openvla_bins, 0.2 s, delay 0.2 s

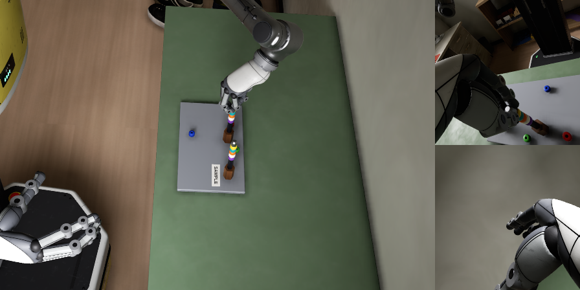R -241 85 1015, 64 -63 44, 77 57 -29, 104, tips 9 -10 133, 25 112 135, 7 113 135, -11 113 131. L 43 -105 1678, -8 60 79, 85 -38 37, 4, tips 17 -40 134, 26 -60 136, 7 -61 135, -11 -46 60. Base. Camera 1444, 9 -59 -80

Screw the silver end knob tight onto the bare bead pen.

128 127 128 128 128 128 255 128 128 128 128 128 128 128 128 128 128 128 128 128 127 128 128 129 130 0 128 134 130 128 125 129 128 125 129 128 128 128 128 128 128
